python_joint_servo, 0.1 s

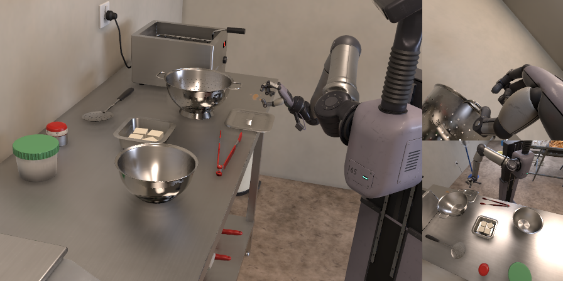R joints 54 143 37 101 -91 106 15, 16 -564 107, 79 -58 -18, 19 -5 98, 15, tips 14 20 90, 14 59 91, 6 36 63, -8 34 55. Torso joints 732. Camera 1123 830 765, -50 -75 -43, -85 53 6
arm.servo_j([0.943, 2.492, 0.648, 1.769, -1.595, 1.845, 0.258])
arm.gripper.move(0.015)
arm.move_thumb(0.014, 0.020, 0.090)
arm.move_index(0.014, 0.059, 0.091)
arm.move_middle(0.006, 0.036, 0.063)
arm.move_ring(-0.008, 0.034, 0.055)
torso.move(0.732)

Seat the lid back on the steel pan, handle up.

arm.servo_j([1.057, 2.513, 0.495, 1.751, -1.593, 1.875, 0.227])
arm.move_ring(-0.009, 0.033, 0.056)
